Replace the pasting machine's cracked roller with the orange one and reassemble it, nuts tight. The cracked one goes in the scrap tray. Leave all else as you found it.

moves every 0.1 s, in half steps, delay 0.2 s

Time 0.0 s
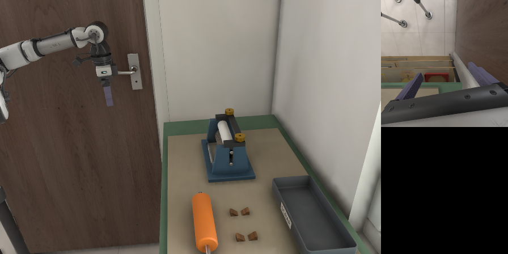C529 R419606505500600499471500596110e332565493

hold
B501498500
B505492500
B510484500
B514475500
B517469500
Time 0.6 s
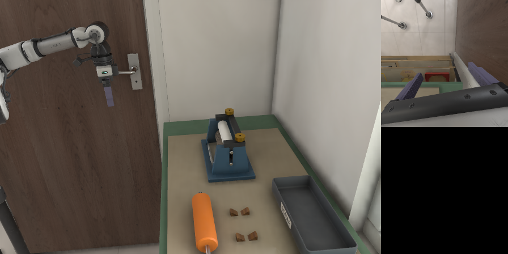C529 R420606504500600499471501596110e333565492

B520465500
B521463500
B522462500
B521463500
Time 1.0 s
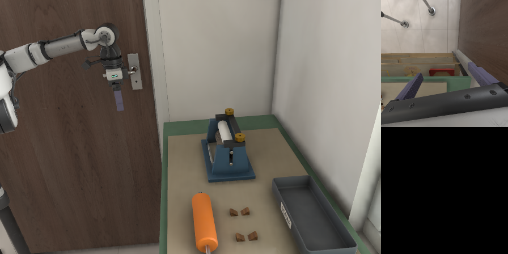C529 R432606493500600499471500596110e343565482

B519466500
B516472500
B513478500
B509485500
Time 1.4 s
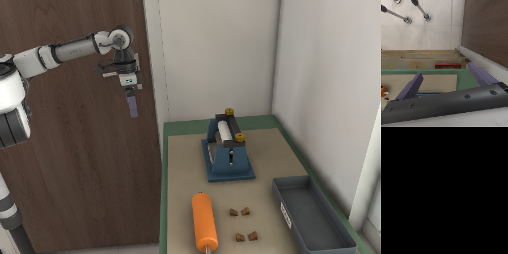C529 R445606480500600500471500596110e357565470

hold
hold
hold
hold
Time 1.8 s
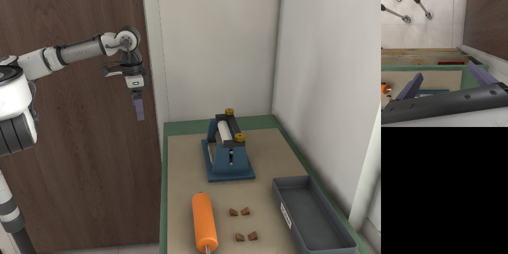C529 R450606476499600500471500596110e363565464

hold
hold
hold
R503482501500502500500e502472499
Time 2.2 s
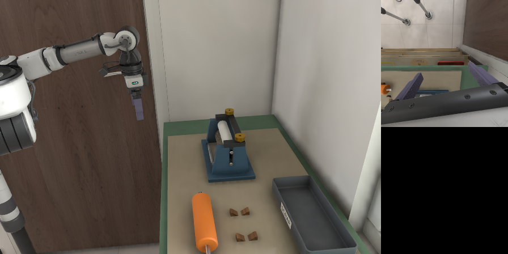C529 R449606477500600499471500596110e362565465

R509466501500510500460e506448500
R536468505502538499460e531458511
R567480510502568499460e564482526
R589492511500588500500e583478529
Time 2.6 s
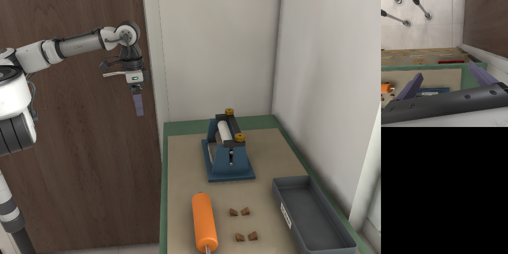C529 R451601477500600500478500597110e363560464

R595498511500596500460e588472525
R597498510502600499460e593488523
R598500512502602499470e596502519
R598502514502602499500e597510515
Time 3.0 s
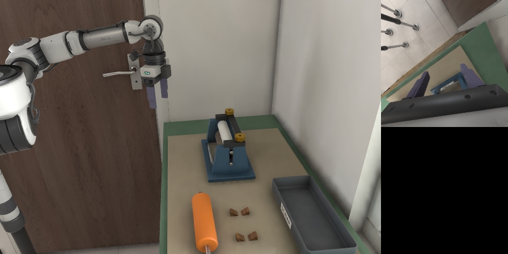C529 R470599479499600499542501591070e379554470

R598500514502602499500e596508508
R598500512502602499500e596504502
R598500512502602499500e595502496
R598498514502602499500e599502490
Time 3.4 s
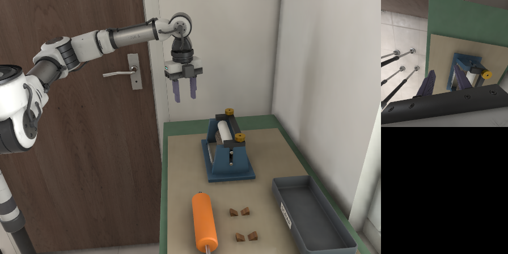C529 R491599482500600499593501536046e400555473

R598498512502600499500e599502484
R591500513502592499500e591502478
R580500511502582499500e581498476
R559500508502562499500
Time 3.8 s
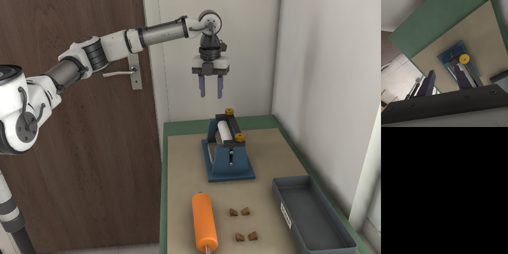C529 R512599484499600499593500462046e422556471

R538500508504542498500
R517500506502520499500
R505500502
hold
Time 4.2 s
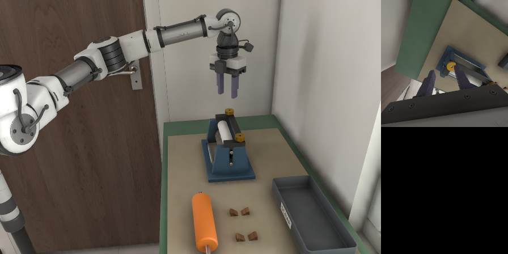C529 R523599486500600500570500428046e436555467

hold
hold
R500500500
hold
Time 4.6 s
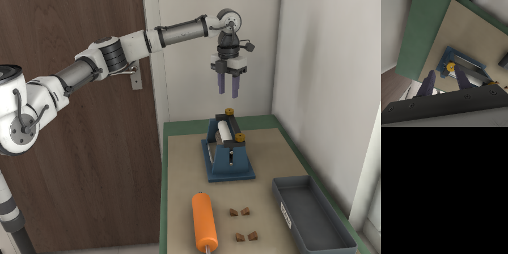C529 R524599486500600500569500428046e437556466

hold
R501512487500496500496
R500524474500492500500
R500532472500492500500
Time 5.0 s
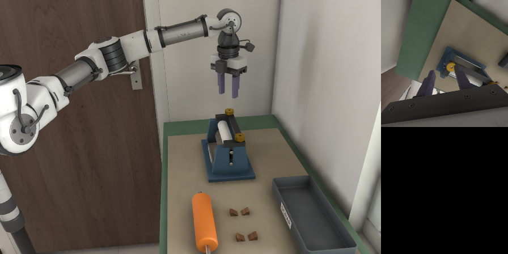C529 R524600486500600500570500428046e437556466

R499534477500492500500
R500536485
R500534496e494512502
R500532500
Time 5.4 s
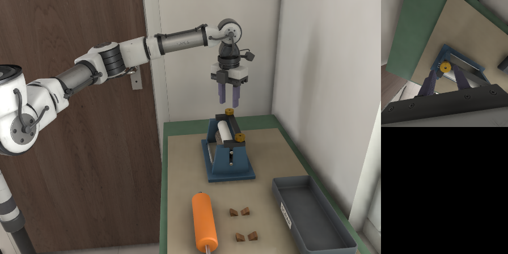C529 R524606480500600500574500433042e436559467

R500528500
R500518500
hold
hold
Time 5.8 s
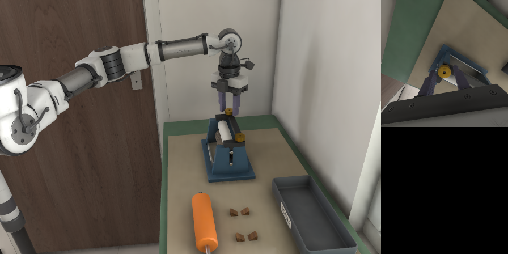C529 R524613480500600500574500433042e435562468

R500498500500500500476
hold
hold
hold
hold
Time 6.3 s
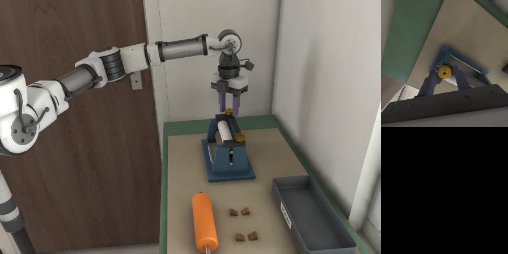C529 R524613480500600500574500433040e435563468

hold
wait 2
R500500500500484500500
R500500500500466500500
R500500500499434498500e498496501
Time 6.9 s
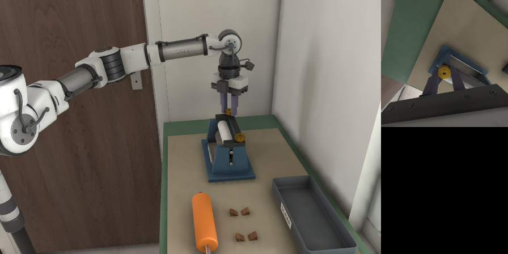C529 R524613480500600500575500434028e435563468

R500500500499406498500
R500500500499394498500
R502500499498390496500e498498501
R503500501498390496500
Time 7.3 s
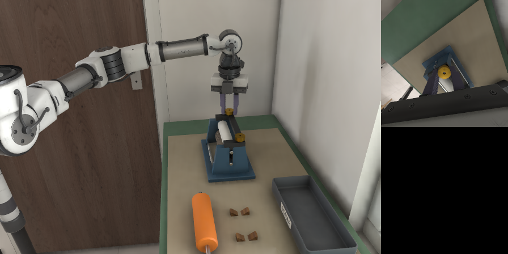C529 R524613480499600500598501482028e435562468

R501500502498392496500
R501500502498392496500e494502502
R501500502498390496500
R501500502499390498500e500500500
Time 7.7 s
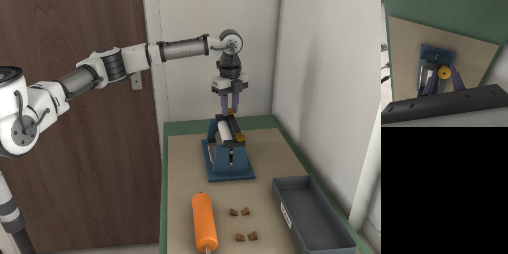C529 R524613480499600500580501559028e436563468

R501500502499390498500
R501500502499390498500e500494500
R501500502499390498500
R501500502499390498500
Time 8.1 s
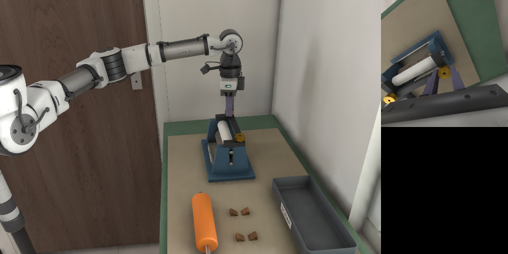C529 R525613480499600500511500599028e436563468

R499500503499392498500e496502502
R499500503498392496500
R499500503498390496500e494496502
R499500503499390498500
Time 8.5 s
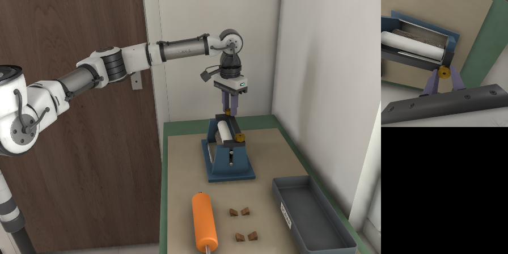C529 R525613480499600500436499576028e436563468

R498500501498390496500
R498500501498390496500e494498502
R498500501498390496500
R498500501498390496500
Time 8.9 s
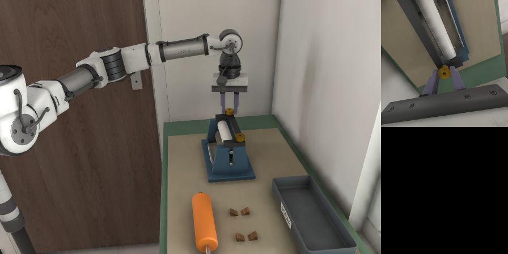C529 R524613481499600500400499505028e436563468

R498500501498390496500e493502503
R498500501498392496500
R500500500498396496500e494500502
R500500500499414498500
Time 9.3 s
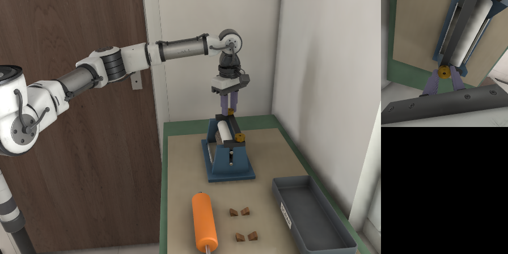C529 R524613480499600500428499430028e436562468

R500500500501438497510
R500500500501466497500
R500500500500492500500
R501500502500514500500
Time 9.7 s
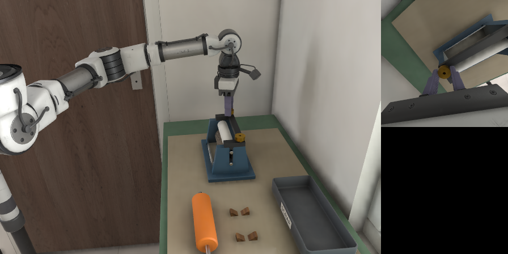C529 R524613480500600500477500403028e435563468

R502500499502534499500e500492500
R502500499502564499500
R502498499501592502500
R500500500501606502500e502496499
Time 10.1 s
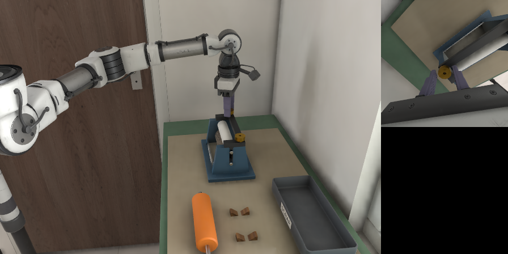C529 R524613480500600500461500408038e435562468

R500500500501610502500
R500498500503610501500
R502500499501610502500e502502499
R500502500501608502500
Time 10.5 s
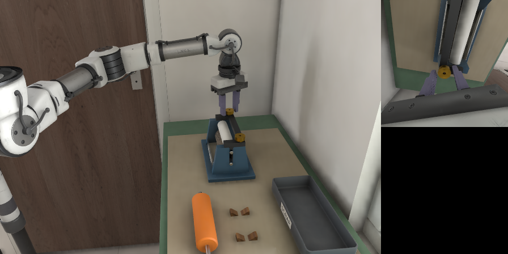C529 R524613480500600500407500462038e435562468

R500500500501608502500e496496500
R500500500501610502500
R500500500503610501500e498500501
R500500500500608500500
